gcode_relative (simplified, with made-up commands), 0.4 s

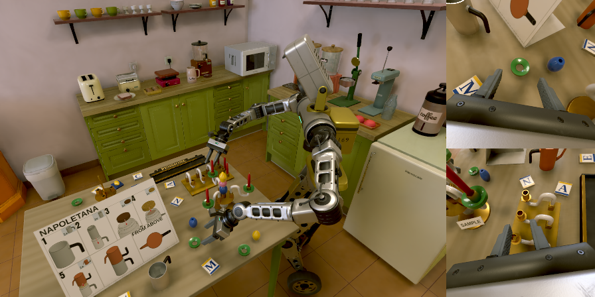R 549 38 126, 37 62 -69, 87 -49 3, 35. L 509 441 68, 71 1 -70, 2 -100 0, 68. Base. Camera 342 1087 914, 11 -83 -55, -99 -11 -3

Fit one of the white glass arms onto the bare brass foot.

T1 G91 G1 X5.0 Y8.6 Z-9.2
T2 G91 G1 X13.0 Y0.7 Z-13.0
